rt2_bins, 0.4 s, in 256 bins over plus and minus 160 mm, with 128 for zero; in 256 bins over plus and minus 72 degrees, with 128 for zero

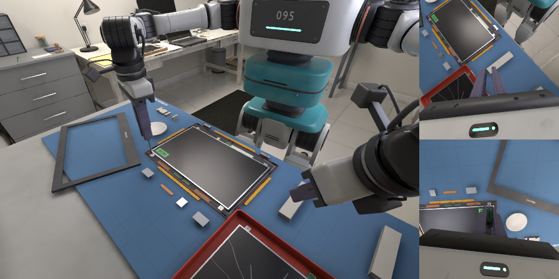R 516 -213 98, 0 0 -100, -32 -95 0, 13. L 493 212 119, -30 -40 -87, -80 60 0, 16. Base. Camera 793 226 443, -63 -48 -61, -59 80 -2

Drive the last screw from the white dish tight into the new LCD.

0 127 127 128 128 128 46 255 128 128 128 128 128 128 222 128 128 128
